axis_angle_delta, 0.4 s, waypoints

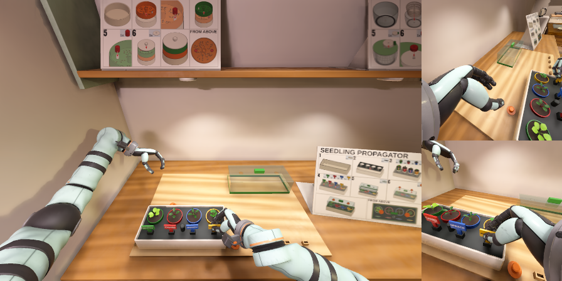R 385 -11 113, 8 65 -75, 100 -8 4, 0, tips 12 32 104, 18 43 105, 3 45 105. L 566 226 200, -48 -45 -76, -76 64 10, 32, tips 12 -17 104, 18 -61 105, 4 -62 105. Base. Camera 121 1 597, 86 0 -50, 0 -100 0

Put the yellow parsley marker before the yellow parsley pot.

right position: 0.0 0.0 0.0; gripper: 0.5; thumb: 0.0 -0.3 0.0; index: 0.0 0.2 0.0; middle: 0.0 0.2 0.0
left position: 0.0 0.0 0.0; gripper: 3.2; thumb: 0.0 0.0 0.0; index: 0.0 0.0 0.0; middle: 0.0 -0.1 0.0
